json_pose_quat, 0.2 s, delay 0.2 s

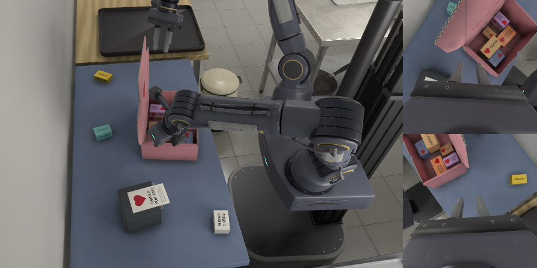R 533 -279 156, 18 44 -88, 91 -41 -2, 30. L 527 139 152, 24 -40 -89, -83 -56 3, 31. Base. Camera 523 818 926, -10 -66 -74, -99 7 7
{"right": {"position": [0.533, -0.279, 0.156], "rotation": [0.143, -0.817, -0.522, -0.200], "gripper": 0.030}, "left": {"position": [0.527, 0.139, 0.152], "rotation": [0.124, 0.860, -0.450, 0.204], "gripper": 0.031}, "base": [0.000, 0.000, 0.000]}

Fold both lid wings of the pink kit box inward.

{"right": {"position": [0.561, -0.261, 0.151], "rotation": [0.177, -0.728, -0.633, -0.197]}, "left": {"position": [0.557, 0.170, 0.151], "rotation": [0.157, 0.779, -0.573, 0.198]}}
